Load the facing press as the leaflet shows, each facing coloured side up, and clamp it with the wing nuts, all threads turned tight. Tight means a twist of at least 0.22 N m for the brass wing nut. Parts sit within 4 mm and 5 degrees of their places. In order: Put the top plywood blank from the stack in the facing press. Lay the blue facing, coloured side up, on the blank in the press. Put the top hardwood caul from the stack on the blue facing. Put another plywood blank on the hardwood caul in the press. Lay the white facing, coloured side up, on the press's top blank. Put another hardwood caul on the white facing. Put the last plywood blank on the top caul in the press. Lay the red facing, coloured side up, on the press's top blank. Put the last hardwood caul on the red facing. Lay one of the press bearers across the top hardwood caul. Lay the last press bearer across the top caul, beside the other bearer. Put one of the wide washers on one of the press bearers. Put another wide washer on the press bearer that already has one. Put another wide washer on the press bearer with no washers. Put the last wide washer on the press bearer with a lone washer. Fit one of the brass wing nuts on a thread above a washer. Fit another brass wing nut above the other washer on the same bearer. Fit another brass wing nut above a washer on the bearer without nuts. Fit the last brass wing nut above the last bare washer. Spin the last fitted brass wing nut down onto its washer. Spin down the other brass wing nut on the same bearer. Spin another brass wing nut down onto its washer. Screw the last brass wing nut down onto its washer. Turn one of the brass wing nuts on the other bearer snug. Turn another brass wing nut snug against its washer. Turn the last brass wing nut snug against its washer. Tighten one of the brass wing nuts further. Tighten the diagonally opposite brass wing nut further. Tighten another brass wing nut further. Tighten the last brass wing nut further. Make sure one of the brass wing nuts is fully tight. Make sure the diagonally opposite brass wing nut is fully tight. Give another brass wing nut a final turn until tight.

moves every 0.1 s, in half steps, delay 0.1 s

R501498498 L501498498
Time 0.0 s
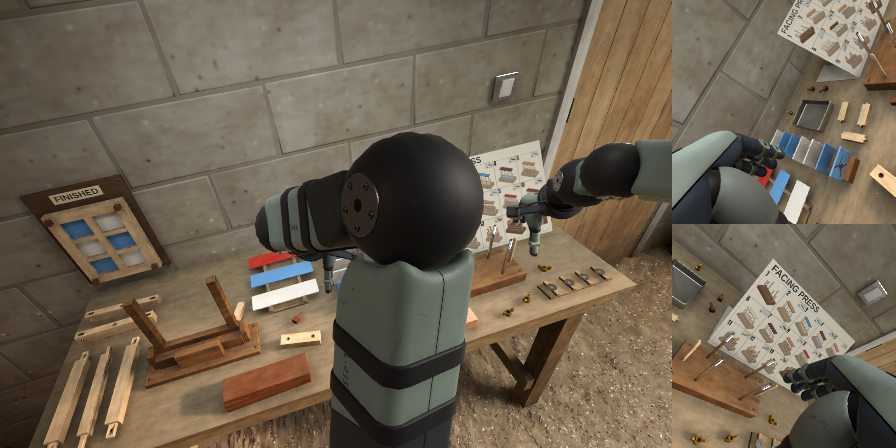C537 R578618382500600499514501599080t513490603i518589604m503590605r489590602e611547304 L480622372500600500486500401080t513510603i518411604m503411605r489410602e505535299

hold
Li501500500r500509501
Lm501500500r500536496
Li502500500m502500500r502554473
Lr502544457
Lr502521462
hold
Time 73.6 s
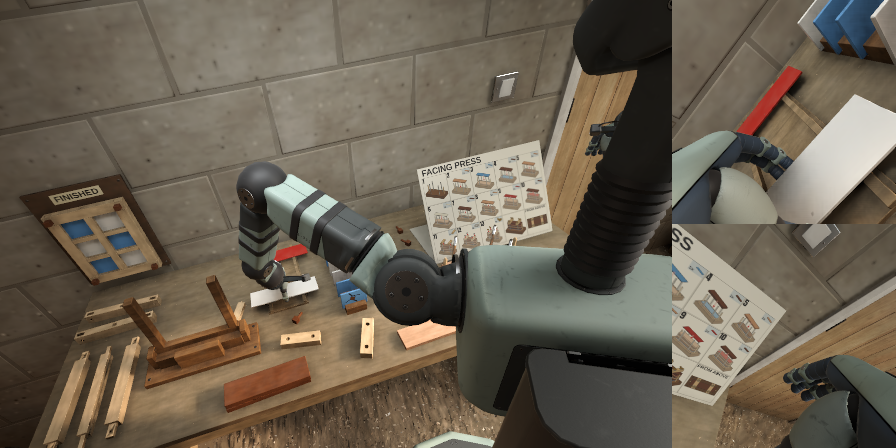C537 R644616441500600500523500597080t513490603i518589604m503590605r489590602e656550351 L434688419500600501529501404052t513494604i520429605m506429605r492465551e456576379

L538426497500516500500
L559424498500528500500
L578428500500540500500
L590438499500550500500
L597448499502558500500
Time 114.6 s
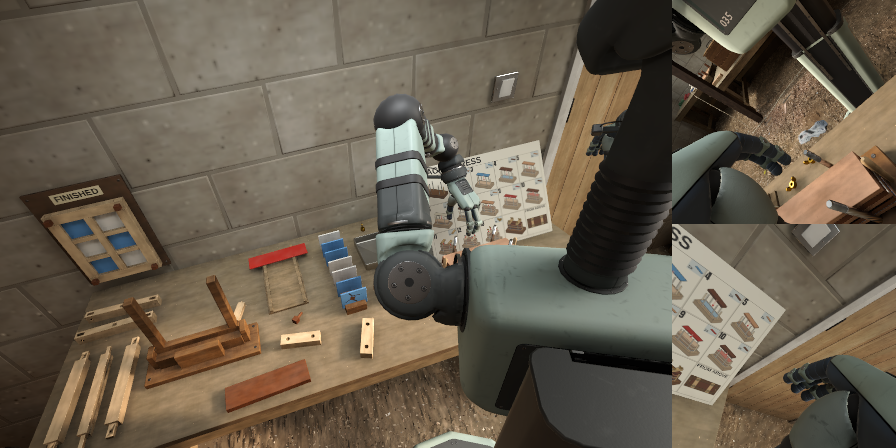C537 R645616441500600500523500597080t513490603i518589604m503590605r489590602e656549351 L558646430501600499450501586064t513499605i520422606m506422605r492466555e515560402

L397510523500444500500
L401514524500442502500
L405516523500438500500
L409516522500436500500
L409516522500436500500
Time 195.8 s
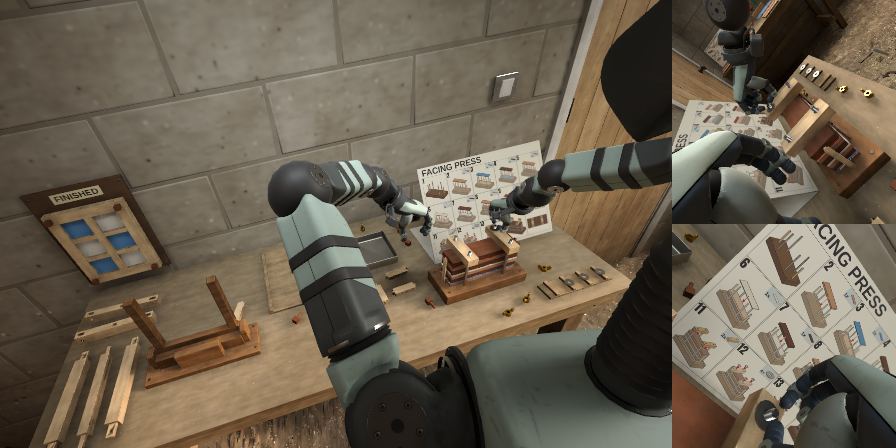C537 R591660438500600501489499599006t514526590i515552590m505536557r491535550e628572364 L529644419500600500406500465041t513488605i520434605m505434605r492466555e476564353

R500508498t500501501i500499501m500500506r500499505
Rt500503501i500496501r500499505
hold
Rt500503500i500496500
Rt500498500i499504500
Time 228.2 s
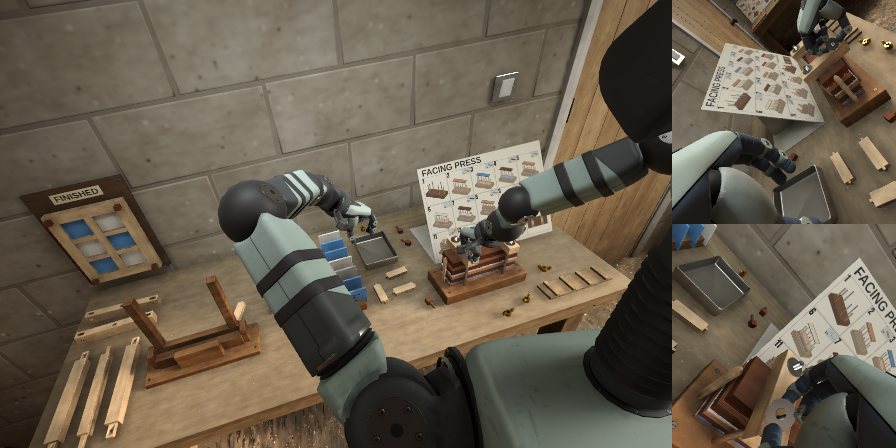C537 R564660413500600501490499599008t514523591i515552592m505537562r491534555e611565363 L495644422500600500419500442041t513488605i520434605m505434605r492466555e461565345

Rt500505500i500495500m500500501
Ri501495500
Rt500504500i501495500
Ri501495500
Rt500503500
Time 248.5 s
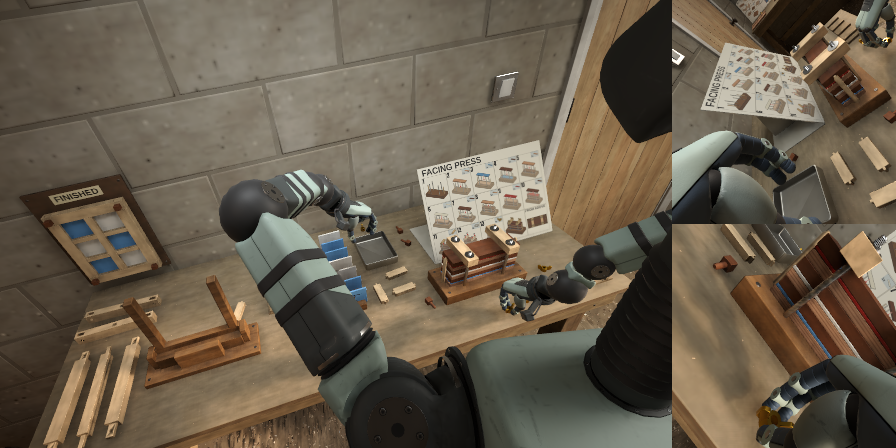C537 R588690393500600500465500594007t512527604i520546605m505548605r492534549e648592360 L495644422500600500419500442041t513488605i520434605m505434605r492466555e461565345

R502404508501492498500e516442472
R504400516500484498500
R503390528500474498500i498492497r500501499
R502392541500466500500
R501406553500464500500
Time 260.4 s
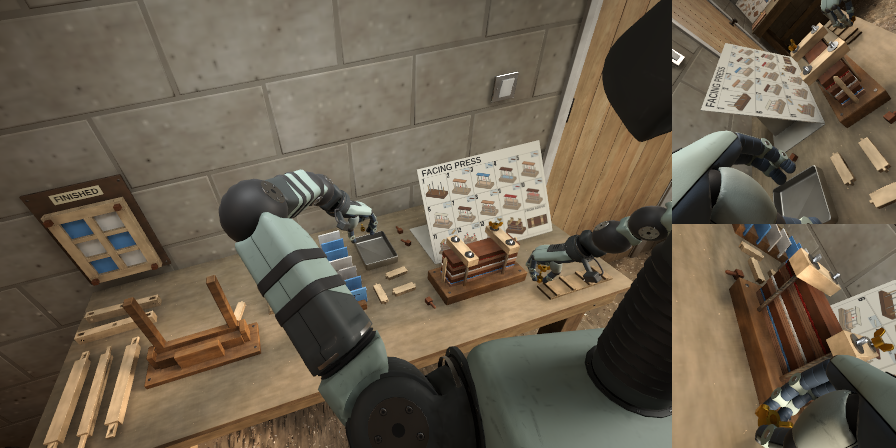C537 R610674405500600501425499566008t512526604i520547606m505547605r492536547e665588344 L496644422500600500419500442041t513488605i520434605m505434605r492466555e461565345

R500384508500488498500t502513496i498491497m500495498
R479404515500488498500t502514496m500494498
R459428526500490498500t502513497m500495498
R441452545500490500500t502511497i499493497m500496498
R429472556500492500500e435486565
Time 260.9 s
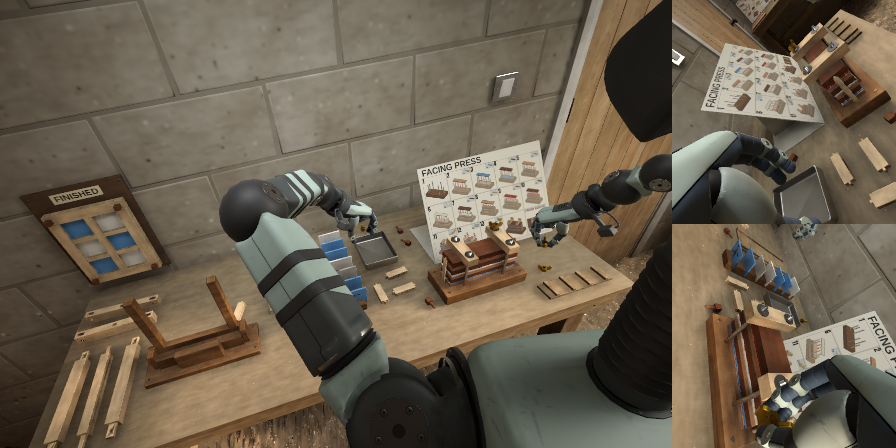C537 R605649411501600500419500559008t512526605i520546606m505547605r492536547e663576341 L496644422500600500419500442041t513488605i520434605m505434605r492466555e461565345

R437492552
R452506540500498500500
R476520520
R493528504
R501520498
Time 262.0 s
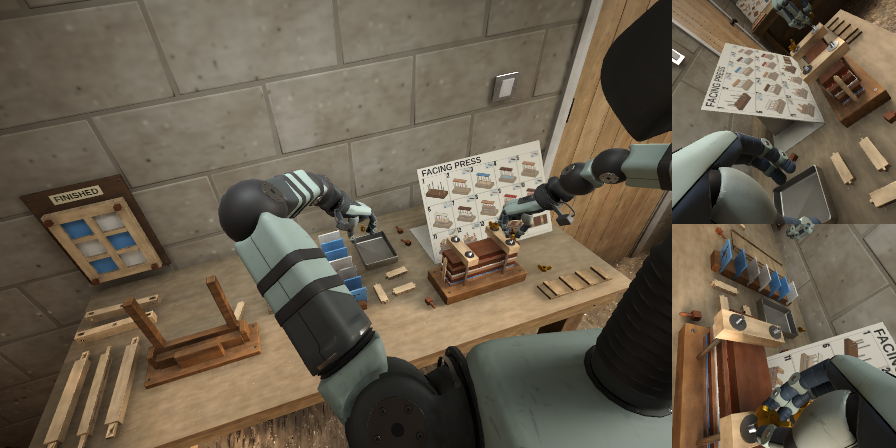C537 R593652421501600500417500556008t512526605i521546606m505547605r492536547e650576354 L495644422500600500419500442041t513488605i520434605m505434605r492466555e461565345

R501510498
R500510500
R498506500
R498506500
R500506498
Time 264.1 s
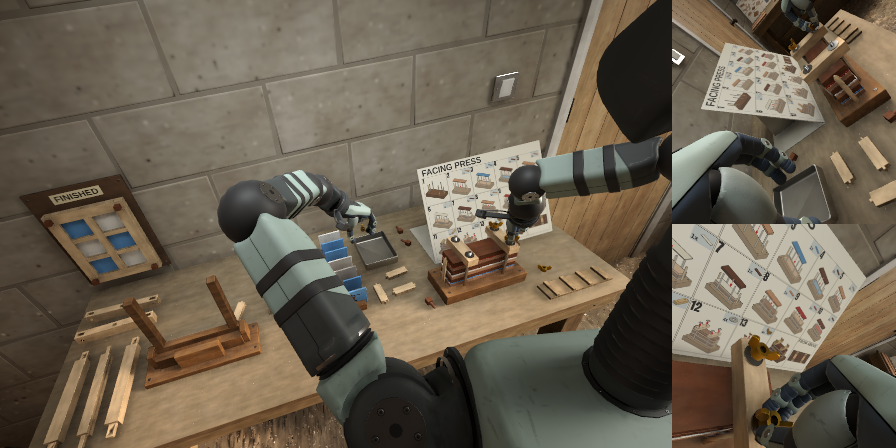C537 R594656422500600499554501584007t512526605i520545606m505547605r492536547e621572365 L495644422500600500419500442041t513488605i520434605m505434605r492466555e461565345

Rt504511497m499495498
R501500498t502508498i498495498m499496498
Rt500503499i500498499m500499499
R501498498t499500500i501500500m501501500e492496500
Ri501500500
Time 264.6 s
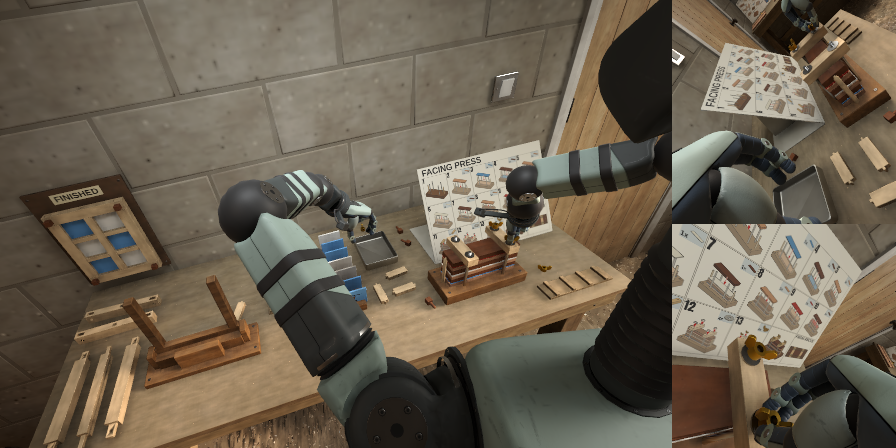C537 R594656422500600499556501583008t513526605i520546605m505548605r492536547e620571365 L495644422500600500419500442041t513488605i520434605m505434605r492466555e461565345

R501496498t500499500i500501500m500501500
R501482498m500502500e493486496
R503466497t501497500i500503500m500504500
R510456500t501494500i499509500m500508500r500499502
R523460501500498500500t500493500i499511500m500509500r500499504
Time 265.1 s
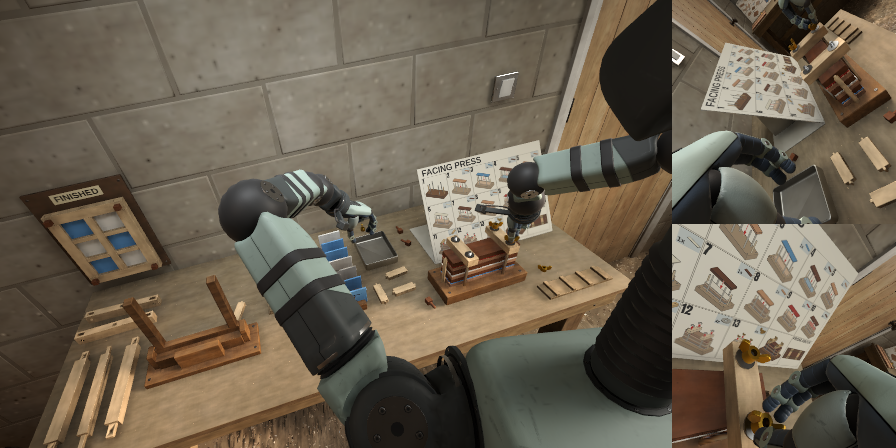C537 R594653422500600499556501583013t512524605i521548606m506550605r492536547e619567364 L495644422500600500419500442041t513488605i520434605m505434605r492466555e461565345

R538482505500494500500t500496500r500499504
R554510510500490500500t500499500r500499505
R569538514500486500500t500501500r500499504
R578558516500480500500r500499504
R582574515502476500500r500500502
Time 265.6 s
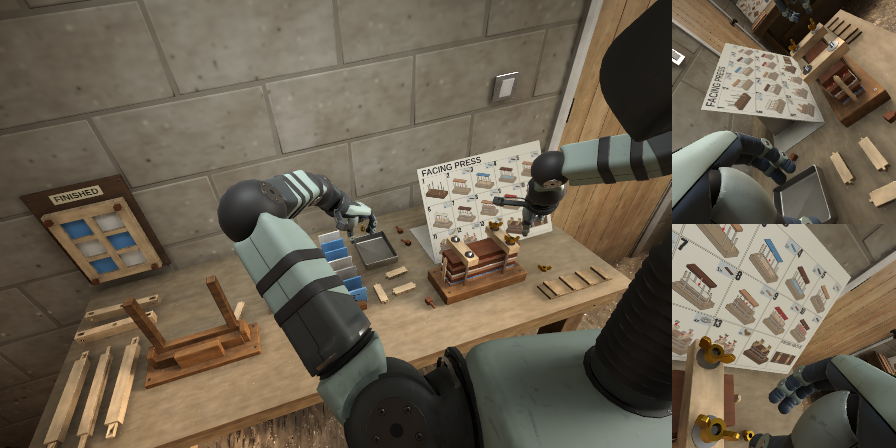C537 R605652424500600499550501587028t513518605i520559606m506559605r492534553e629566361 L495644422500600500419500442041t513488605i520434605m505434605r492466555e461565345

R579582514502474501500
R571588512502474501500
R558588511502478500500
R541584509500486500500
R524576505500492500500e507556513
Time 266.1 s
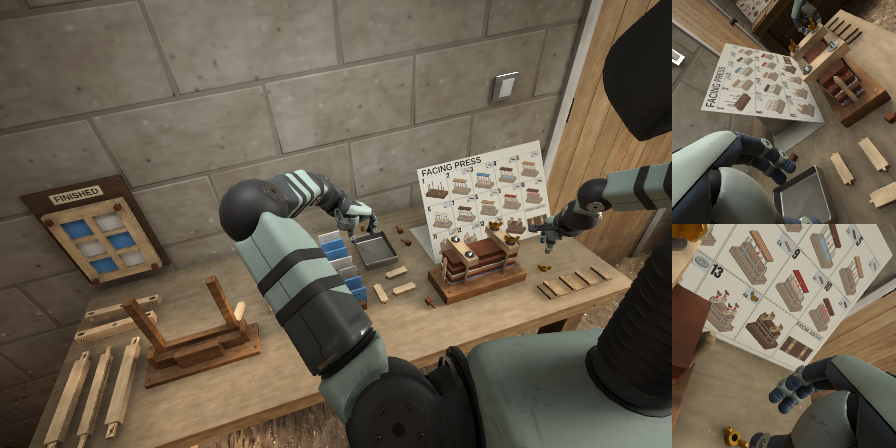C537 R624674428500600500530500595027t513519605i520559606m506559605r492534555e645579359 L496644422500600500419500442041t513488605i520434605m505434605r492466555e461565345

R511560502e501548512
R501540498
R499520496
hold
R500498498
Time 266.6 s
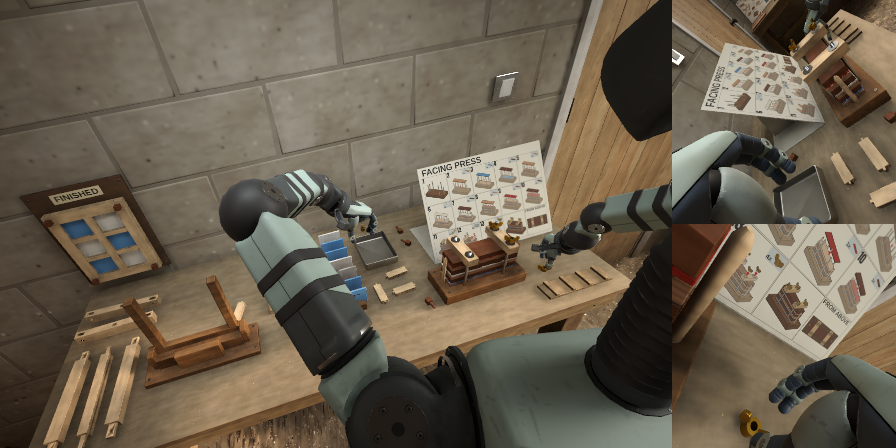C537 R628688429500600500526500596027t513519605i520559606m506559605r492534555e646589361 L495644422500600500419500442041t513488605i520434605m505434605r492466555e461565345

hold
R500500498
R502508500
R504516499
R501524498500498500500
R500528498
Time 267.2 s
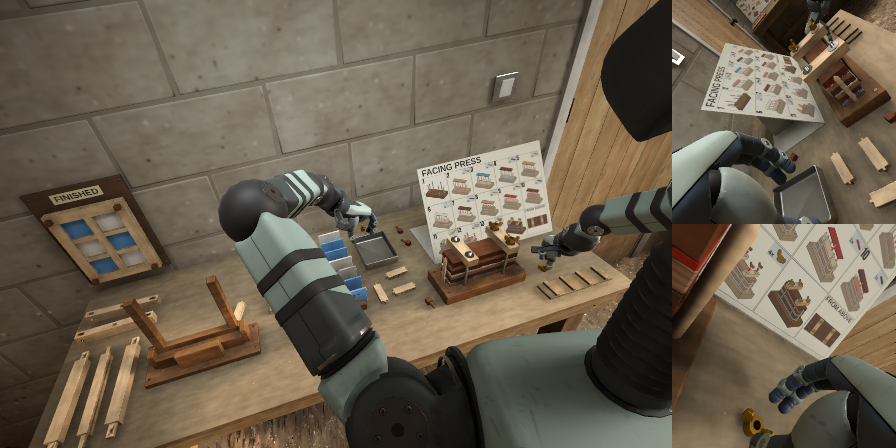C537 R628690429500600500526500596027t513519605i520559606m506559605r492534555e645590362 L495644422500600500419500442041t513488605i520434605m505434605r492466555e461565345

R500524498
R500516498
R500506498
hold
hold
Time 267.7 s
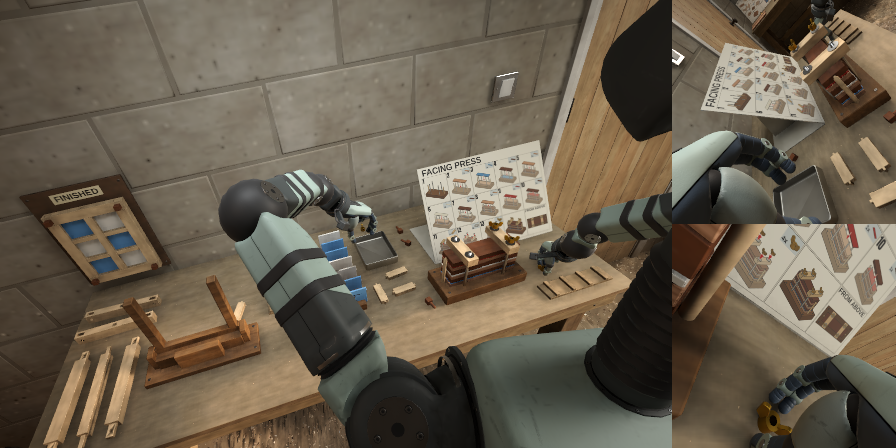C537 R628695429500600500525500597028t513519605i520559606m506559605r492534555e644594363 L495644422500600500419500442041t513488605i520434605m505434605r492466555e461565345

R501502498
Rt500503500i500497500m500498500
Rt500506500i500494500m500495500
Ri500494500
Rt500507500i500494500m500495500
Rt500507499i500494499m500495500
Rt500507499i500494500m500495500
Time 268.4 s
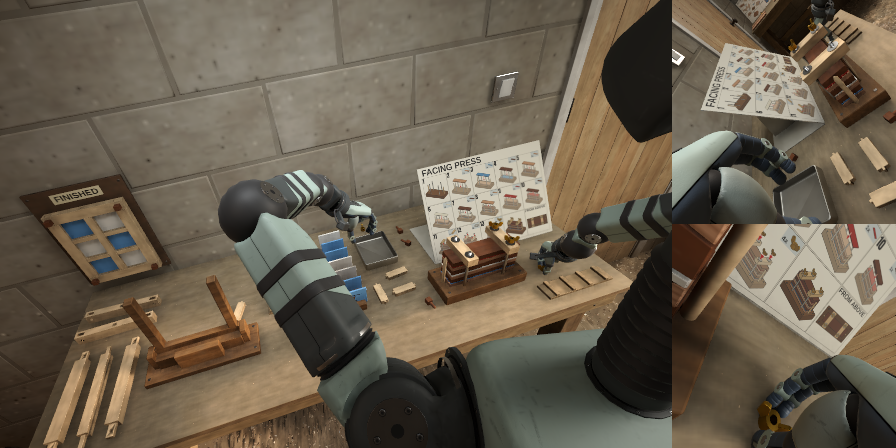C537 R628695429500600500525500597019t512522605i520553606m506554605r492534555e644594363 L495644422500600500419500442041t513488605i520434605m505434605r492466555e461565345

Rt500507499i500494500m500495500
Rt500504500i500496500m500495500
Rt500501500i500500499
Rt501507498i499496499m499498499
Rt501513496i498494498m499496497r500500498
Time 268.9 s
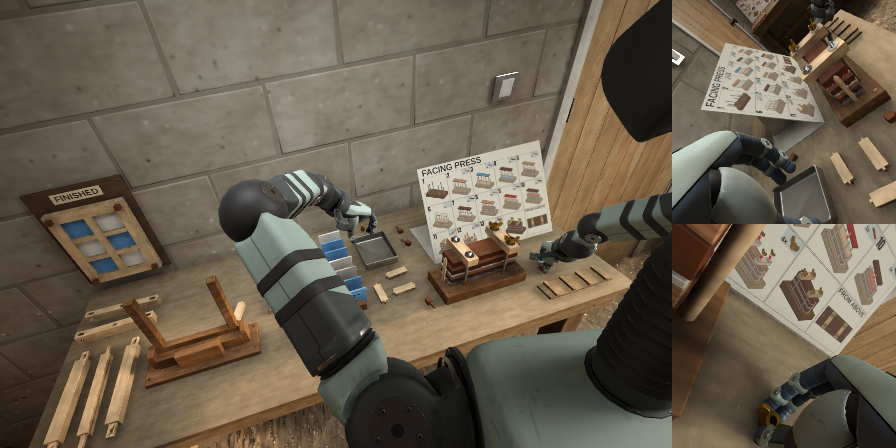C537 R628695430500600500525500597010t512525605i521547606m506549606r492534555e644594363 L495644422500600500419500442041t513488605i520434605m505434605r492466555e461565345

Rt502517494i498492497m499494496
Rr500500497
Rt502516495i499492497m500493497
Rr500500498
Rr500500498
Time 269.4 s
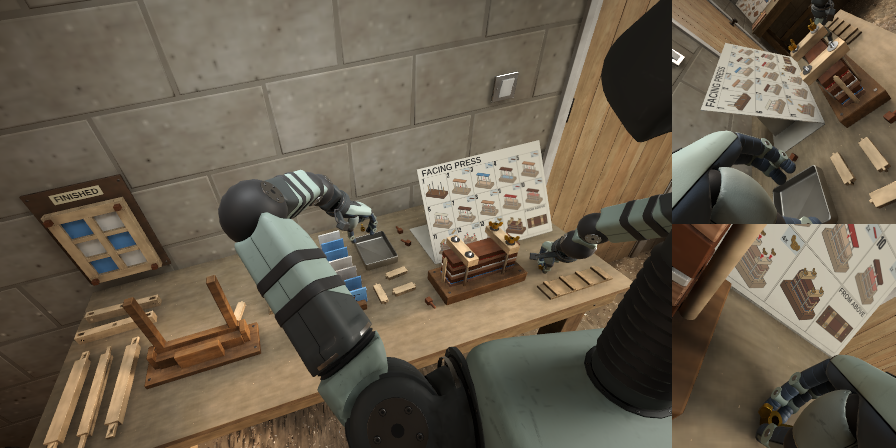C537 R628695429500600500525500597007t512527604i520546605m505549605r492534552e644594363 L495644422500600500419500442041t513488605i520434605m505434605r492466555e461565345

hold
R501498498i498494498r500500498
R501484498
R501464494t501513496i498495498m499493497r500501498
R499440480500494500500t501510497i498496498m499494497r500501498
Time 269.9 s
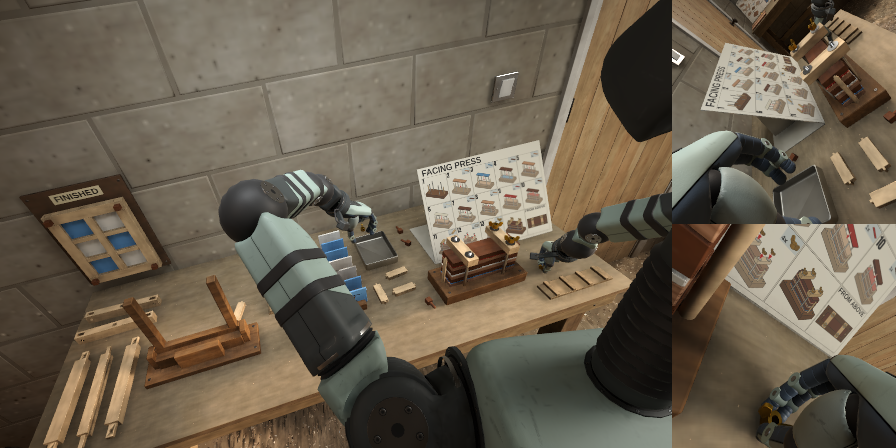C537 R628694429500600500525500597007t513528604i521545605m506549605r492534550e644593363 L495644422500600500419500442041t513488605i520434605m505434605r492466555e461565345

R493426463500484500500
R477422446500470500500r500501499
R458424436500458500500r500501499
R445430435500448500500t501512496i498494498m500493497e541460447
R437438437500440500500t501513496
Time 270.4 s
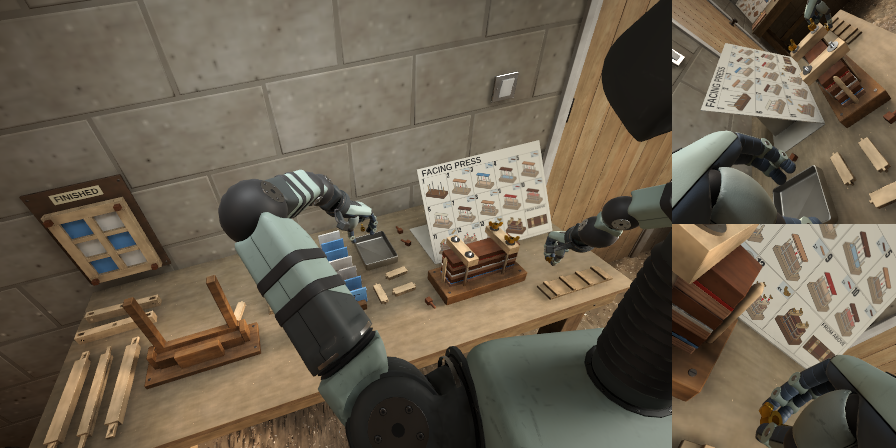C537 R624676419500600500506500600007t513528604i520546605m505549605r492536547e653579353 L495644422500600500419500442041t513488605i520434605m505434605r492466555e461565345

R434444440500436500500t501515495i498493497m500492496
R433446442500434498500t500512496i499494498m500493497
R429448451500432498500t500511497
R421450463500430500500t501512496
R417452481500430500500t501514496i498494498m499492497
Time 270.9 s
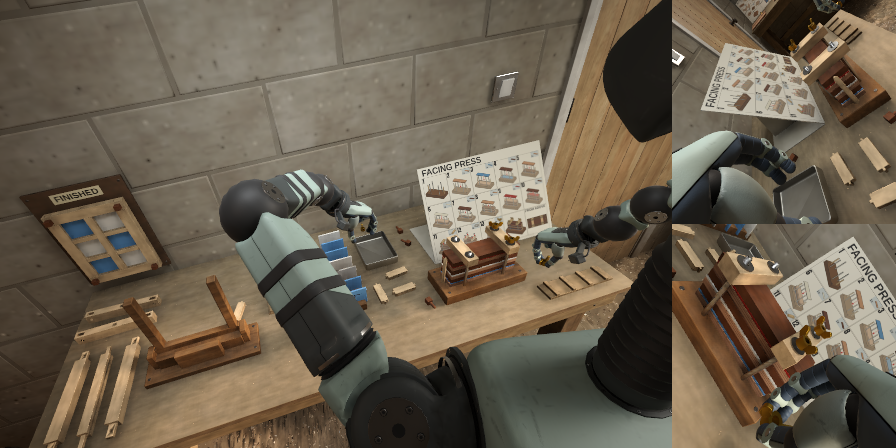C537 R606661404500600500450500586007t512528604i520545605m505549605r492536547e660571342 L496644422500600500419500442041t513488605i520434605m505434605r492466555e461565345

R416454500500430500500t501511497i499496499m499494498
R415462525500432500500
R418470544498434500500m500493497
R422476560498438500500i498495498
R424480570500440500500t501512496i498494497m500492496
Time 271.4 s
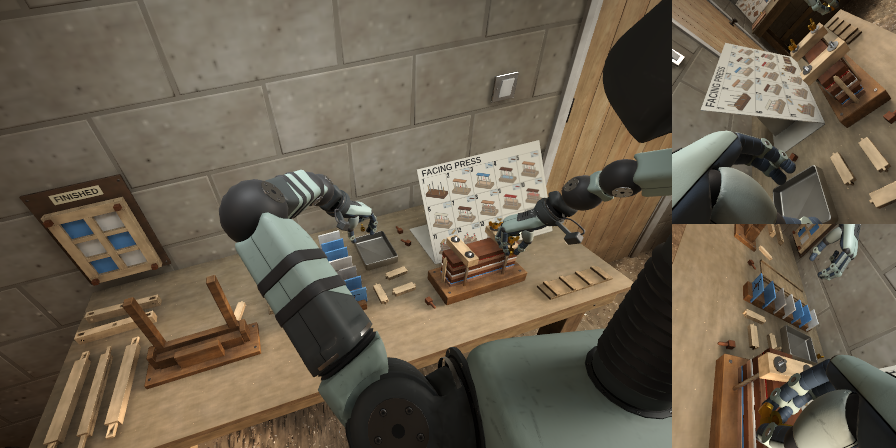C537 R584650407500600500408500540007t512528605i521546606m505549606r492536547e646566351 L495644422500600500419500442041t513488605i520434605m505434605r492466555e461565345

R426484576500446502500t501514495i498493497
R427488573500454502500t501515495m500491496
R436496557500466502500
R448504539500478500500i498494498
R470516522
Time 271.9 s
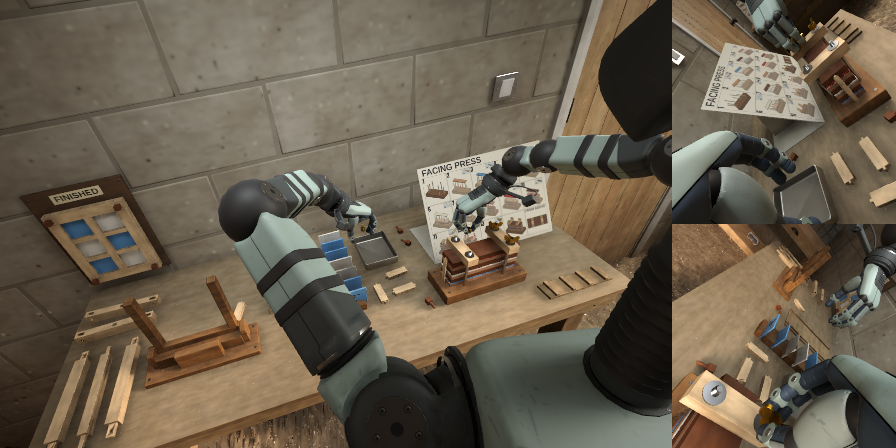C537 R564647426500600500400500494007t512528604i520545605m506549605r492536547e619575367 L495644422500600500419500442041t513488605i520434605m505434605r492466555e461565345

R489524507
R501518498t501512496i499495498m499492496
Rt501510497i499496498m499493497
hold
hold
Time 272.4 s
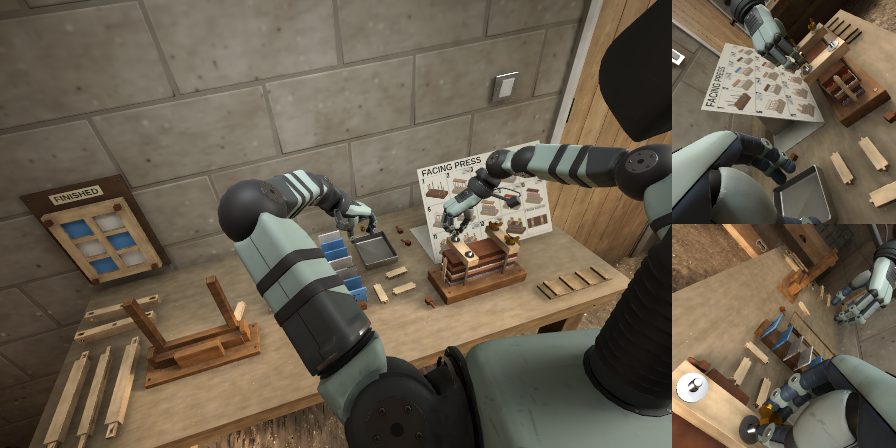C537 R560652429500600500400500490007t512528604i520545605m505549605r492536547e613581370 L495644422500600500419500442041t513488605i520434605m505434605r492466555e461565345

hold
hold
R503498497
hold
hold
hold
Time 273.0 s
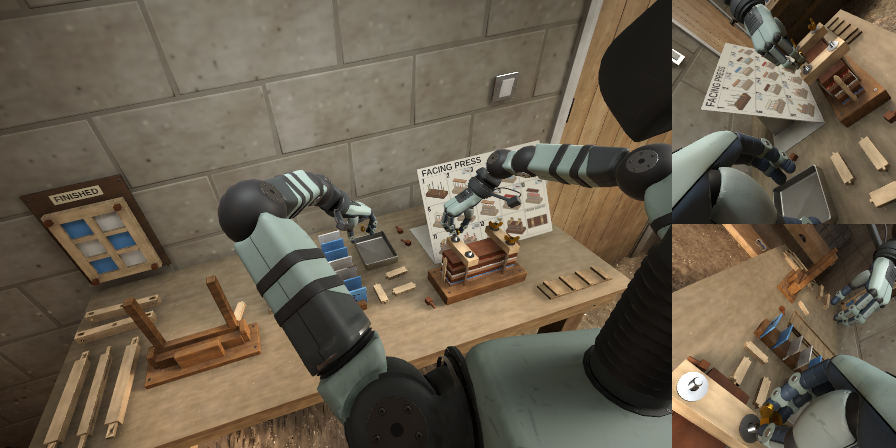C537 R560652429500600500400500490007t512528604i520546605m505549605r492536547e613581370 L495644422500600500419500442041t513488605i520434605m505434605r492466555e461565345

R505502495
R506506492
R505508495
R501508498
R500508498
R500508498
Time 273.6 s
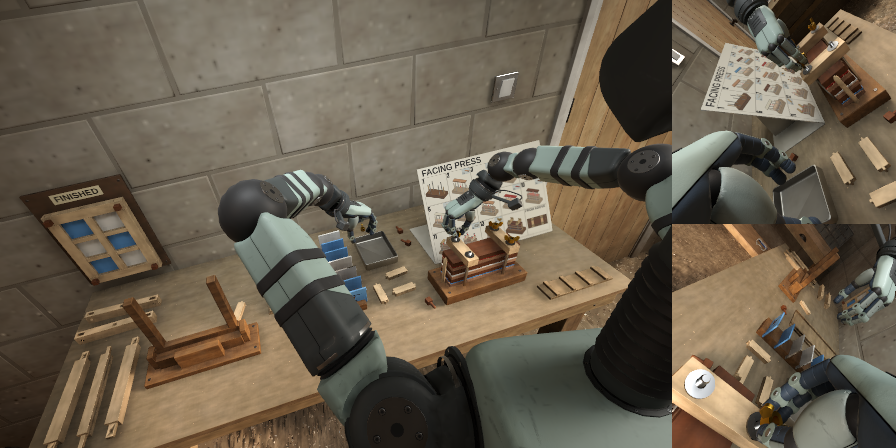C537 R561653428500600500400500490007t512528604i520546605m505549605r492536547e614581370 L495644422500600500419500442041t513488605i520434605m505434605r492466555e461565345

R500508498
R501508496
hold
hold
R501498498
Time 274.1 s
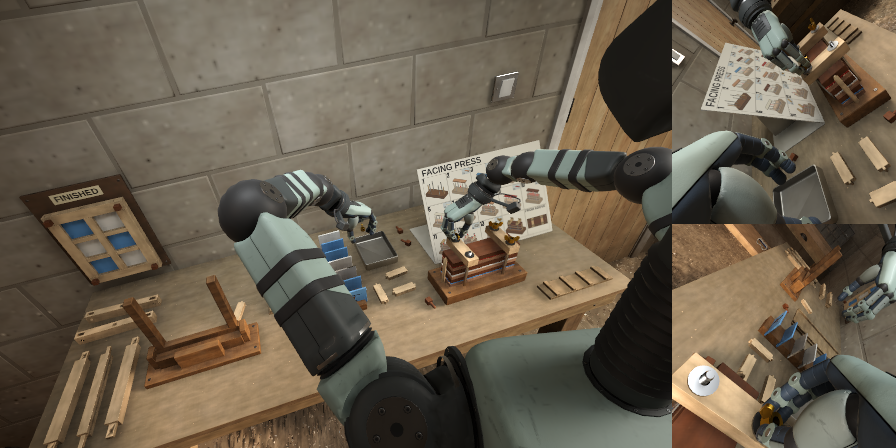C537 R561656428500600500400500490007t512527604i520545605m505549606r492536547e613583371 L495644422500600500419500442041t513488605i520434605m505434605r492466555e461565345

hold
hold
R501502498
R501506498500506500500
R501504498500542500500
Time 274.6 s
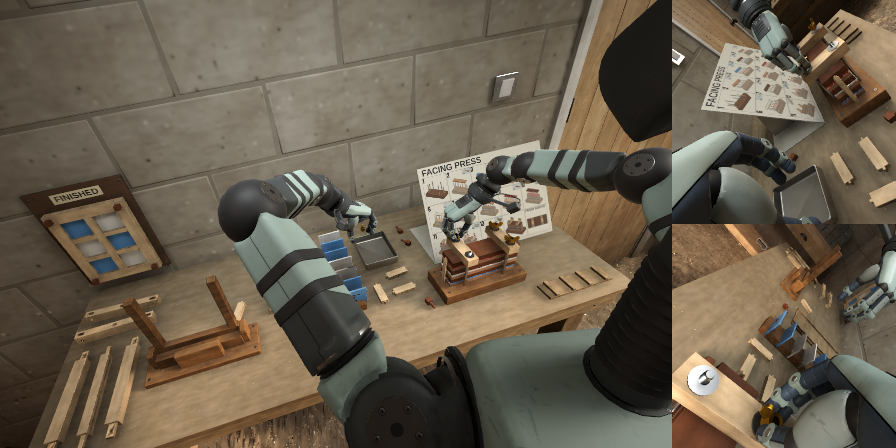C537 R561656428500600500400500490007t512527605i520545605m505549606r492536547e613583371 L495644422500600500419500442041t513488605i520434605m505434605r492466555e461565345

R501502498500584500500t500511496i499497499m500492496e552474485
R502502500500604500500t500513496
R502500500500606500500t501512497
R502500501500608500500t502512496
R502502501500608500500t502511497
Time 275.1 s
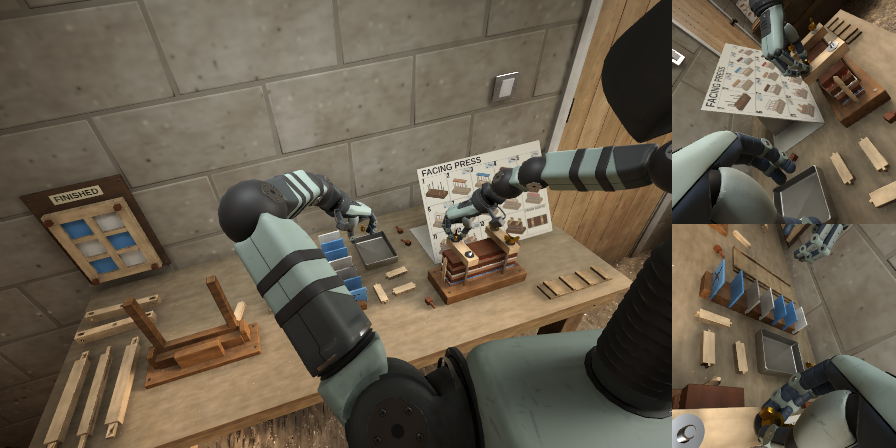C537 R560656429500600500417500556007t510528604i520544605m505550605r492536547e623577367 L495644422500600500419500442041t513488605i520434605m505434605r492466555e461565345

R504502501502608500500t503512496m499490495
R506500501502600500500t503513496i499496499m499489495
R506500501502564500500t503514496e447508509
R506500499500526500500
hold
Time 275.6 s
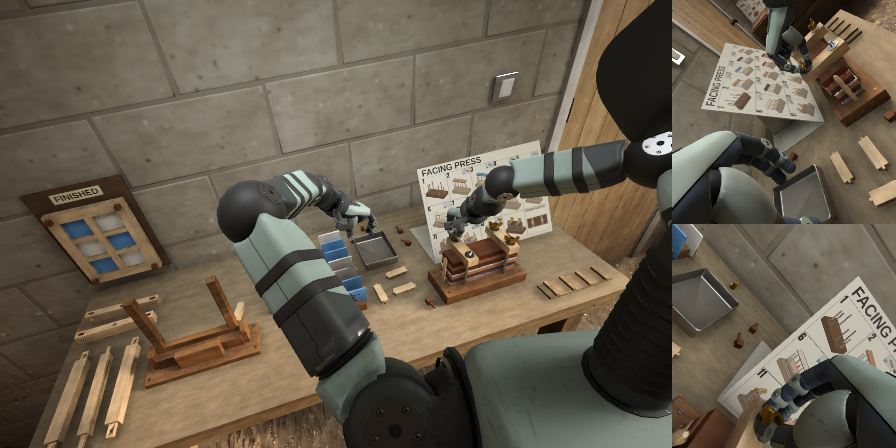C537 R560656429500600501488499599006t511528604i520545605m505549605r492536547e611573367 L495644422500600500419500442041t513488605i520434605m505434605r492466555e461565345

hold
R506500499t501511497i499497499m500492497 L504486481
Rt500504499i500499500m500497499 L501472463
Rt499500500i500501500m500501500 L500454440
R506496499t500499500 L501444428
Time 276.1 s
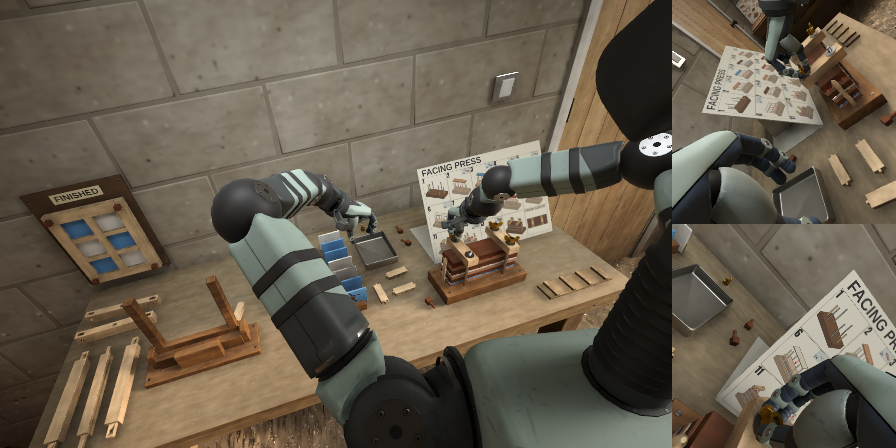C537 R560656429500600500490500600007t512527605i520545606m505549605r492536547e610574368 L495641419500600500419500442041t513488605i520434605m505434605r492466555e460563342

R506482499m500501500 L502448432
R510468498t500499500i499501500m500501500 L503460446
R521456493500504500500t500497499i499501499m500503499 L503478468
R538454489500510500500t500494499i500508499m500506499r500499502
R562456483500520500500t500493500i500512500m500508500r500499504
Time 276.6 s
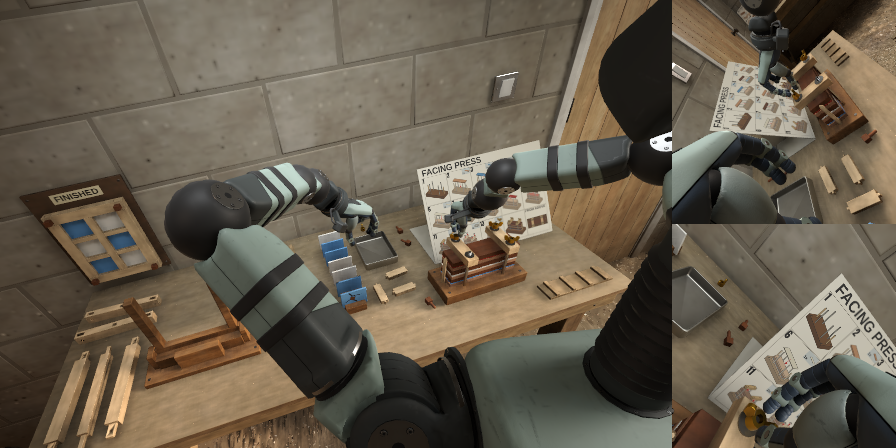C537 R562651429500600500492500600012t512525605i520547606m505552605r492536547e612570366 L496630405500600500419500442041t513488605i520434605m505434605r492466555e455555328

R581460478500532500500t501496500m500505500r500499504
R591464476500540502500r500499505
R595468475500544502500r500499504
R597472475500546500500r500499504
R599478474500546500500r500500502e535490483
